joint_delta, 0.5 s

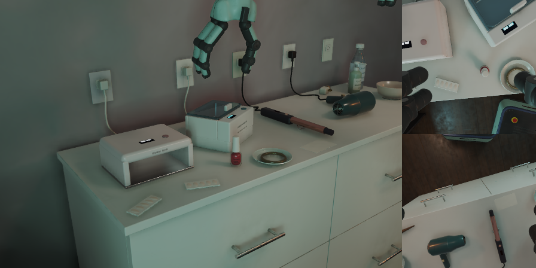R joints -35 32 4 74 -51 106 -82, 531 28 419, 0 0 -100, 0 100 0, 152, tips 0 -92 177, 15 90 178, -15 90 178. L joints 14 18 -6 91 -42 63 78, 590 517 270, 17 13 -98, 26 -96 -8, 104, tips 0 68 177, 15 -59 178, -15 -59 178. Torso joints 516. Camera -333 818 457, 91 -23 -35, -26 -97 -3

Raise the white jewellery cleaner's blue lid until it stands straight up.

L396616443486432341837482t500491500i500511500m500511500
